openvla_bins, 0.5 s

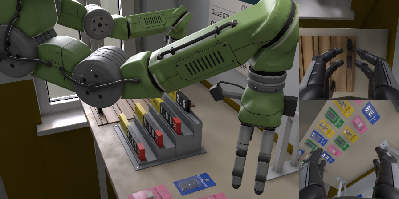R 194 109 599, 2 89 46, 39 -43 81, 126, tips 18 -74 147, 18 74 147, -18 74 147, -18 -74 147. L 87 -103 1311, -8 73 68, 94 -17 30, 29, tips 19 22 146, 18 -22 147, -18 -22 146, -18 22 146. Base. Camera 1429, -2 -89 -46

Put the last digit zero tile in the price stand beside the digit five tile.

128 128 128 128 128 128 255 128 128 128 128 128 128 128 128 128 128 128 128 128 129 129 128 128 128 59 128 128 128 128 128 128 128 128 128 128 128 128 128 128 128
